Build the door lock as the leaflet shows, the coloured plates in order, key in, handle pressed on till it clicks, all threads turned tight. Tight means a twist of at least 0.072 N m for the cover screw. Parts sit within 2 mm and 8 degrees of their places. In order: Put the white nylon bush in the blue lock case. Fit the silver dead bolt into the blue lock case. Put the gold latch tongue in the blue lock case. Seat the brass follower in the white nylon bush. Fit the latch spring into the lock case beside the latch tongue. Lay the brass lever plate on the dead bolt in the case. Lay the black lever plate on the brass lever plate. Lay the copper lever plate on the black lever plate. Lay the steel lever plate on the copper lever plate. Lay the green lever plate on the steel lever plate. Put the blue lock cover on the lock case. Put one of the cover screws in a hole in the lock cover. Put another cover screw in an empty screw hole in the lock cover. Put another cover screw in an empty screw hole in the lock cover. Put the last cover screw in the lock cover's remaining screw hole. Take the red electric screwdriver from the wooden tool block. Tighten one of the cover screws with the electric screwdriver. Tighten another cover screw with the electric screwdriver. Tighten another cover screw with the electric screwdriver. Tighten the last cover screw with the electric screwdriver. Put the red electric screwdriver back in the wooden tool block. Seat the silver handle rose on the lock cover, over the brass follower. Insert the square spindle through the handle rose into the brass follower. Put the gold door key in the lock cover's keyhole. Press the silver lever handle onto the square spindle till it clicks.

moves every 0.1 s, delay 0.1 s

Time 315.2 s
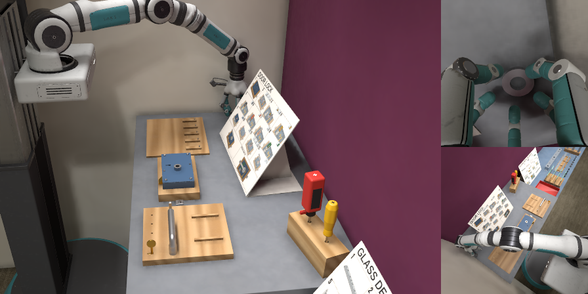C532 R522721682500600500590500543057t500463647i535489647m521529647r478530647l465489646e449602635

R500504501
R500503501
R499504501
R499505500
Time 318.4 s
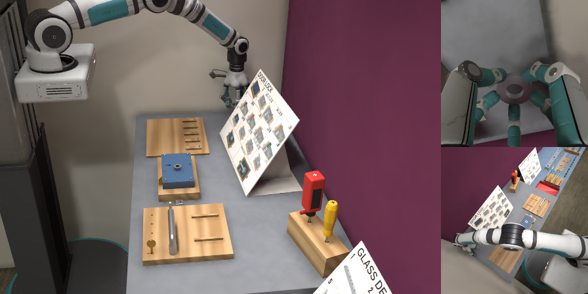C532 R521709680501600500590499543044t500470646i529491646m518524646r482524646l472491646e448593635

R480474453r509491495l511504495
R479483447
R478487446
R478491445
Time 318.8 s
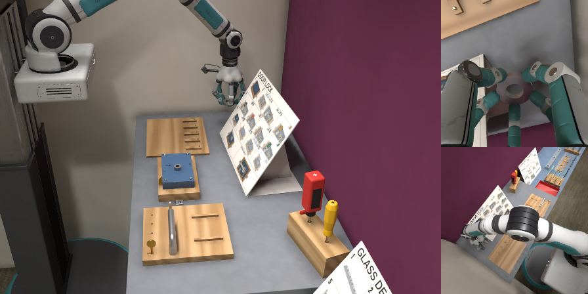C532 R513698660500600501591500542044t500470646i529491646m518524646r482524646l472491646e445570625

R478494445
R478497445
R478500445
R478502445
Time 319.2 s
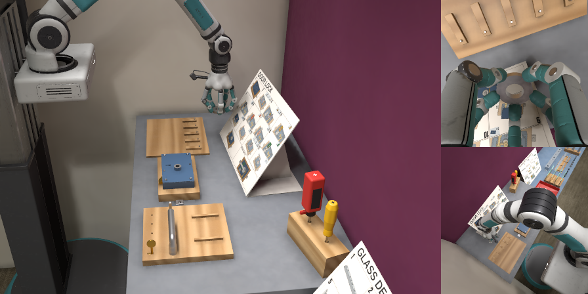C532 R503697638500600501591500542044t500470646i529491646m518524646r482525646l472491646e441558614

R478503445
R478504445
R478504445499501500500
R478504445
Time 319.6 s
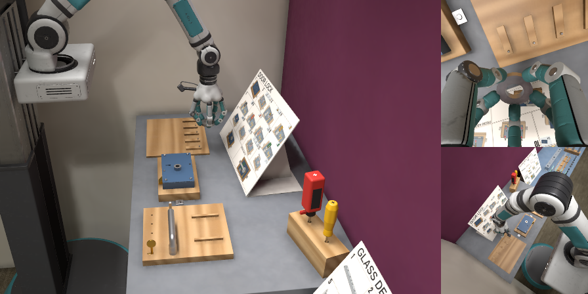C532 R493699615500600501591500542044t500470646i529491646m518524646r482525646l472491646e439551603

R478503446
R478503446
R478504445
R478505445m491490494l511503495
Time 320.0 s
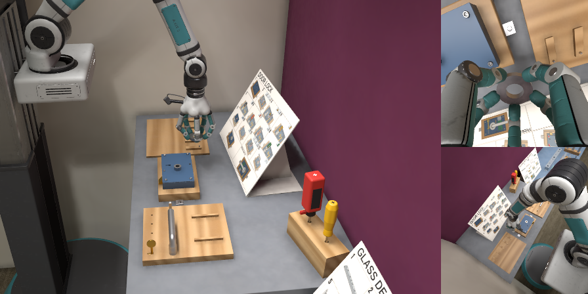C532 R484700592500600500591500542044t500470646i529490646m518524646r482525646l472491646e437547592

R478504446
R480504450
R482506456
R486510467
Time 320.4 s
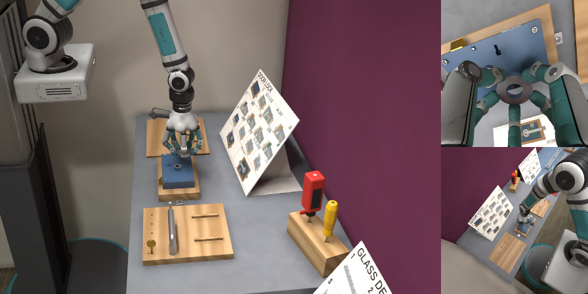C532 R474703570500600501591500541044t500470646i529491646m518524646r482525646l472491646e435546578

R491512478
R495509489
hold
hold
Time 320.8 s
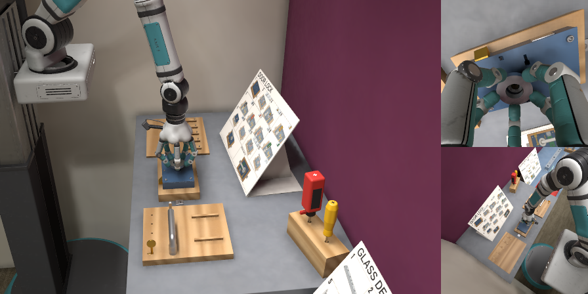C532 R471707562500600500591500542044t500470646i529491646m518524646r482525646l472491646e436549571

hold
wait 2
R500499500
hold
hold
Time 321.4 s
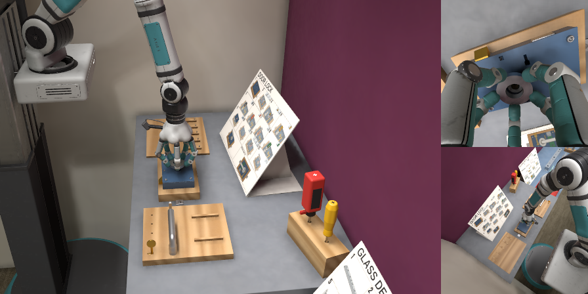C532 R471707562500600500591500541044t500470646i529491646m518524646r482525646l472491646e437549572

R499500500
hold
hold
hold
R499500500500500499500
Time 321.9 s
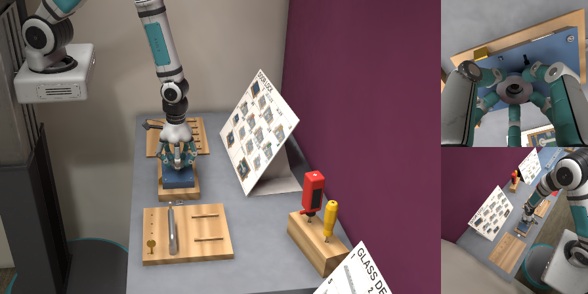C532 R471707563500600500591500541044t500470646i529491646m518524646r482525646l472491646e437549572

R499501500
R499503500
R499505500
R499505500
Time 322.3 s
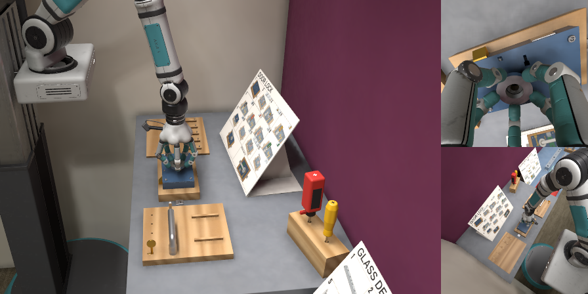C532 R471708563501600500591500541044t500470646i529491646m518524646r482525646l472491646e437549571

R499505500
R499505500
R499503499
R499502499
